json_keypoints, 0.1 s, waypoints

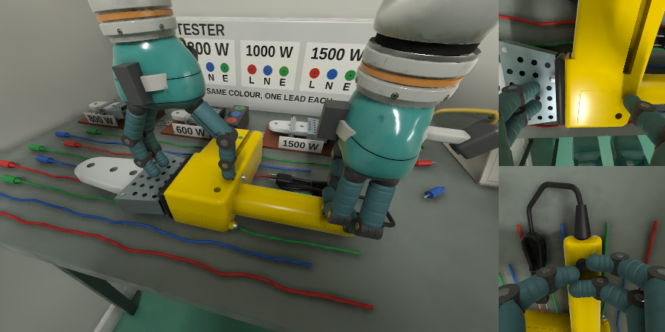R 364 -49 51, 6 1 -100, -100 -2 -6, 0, tips 0 -11 130, 12 12 131, -12 -5 123. L 366 145 77, 1 -8 -100, 0 -100 8, 90, tips 0 54 145, 12 -53 147, -12 -53 147. Base. Head 14 40. Camera 190 20 245, 75 18 -64, 23 -97 0
{"right": {"points": [356.6, -50.3, 170.7, 374.2, -48.5, 51.5, 354.2, -48.9, 50.3], "thumb": [0.0, -11.0, 130.3], "index": [11.5, 12.1, 131.0], "middle": [-11.5, -5.3, 123.4]}, "left": {"points": [364.9, 154.5, 197.1, 365.5, 90.5, 81.6, 366.0, 200.1, 73.2], "thumb": [0.0, 54.4, 145.5], "index": [11.5, -52.6, 146.9], "middle": [-11.5, -52.6, 146.9]}, "base": [0.0, 0.0, 0.000], "head": [0.237, 0.697]}

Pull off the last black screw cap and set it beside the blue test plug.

{"right": {"points": [357.1, -50.2, 172.7, 374.6, -48.5, 53.5, 353.7, -48.9, 52.3], "thumb": [0.0, 15.5, 108.0], "index": [11.5, -15.9, 113.0], "middle": [-11.5, -14.5, 118.6]}, "left": {"points": [362.1, 149.7, 182.2, 360.8, 101.5, 62.4, 361.2, 196.7, 61.9], "thumb": [0.0, 45.6, 147.4], "index": [11.5, -53.0, 146.9], "middle": [-11.5, -53.0, 146.9]}, "base": [-0.6, 0.2, 0.000], "head": [0.227, 0.696]}
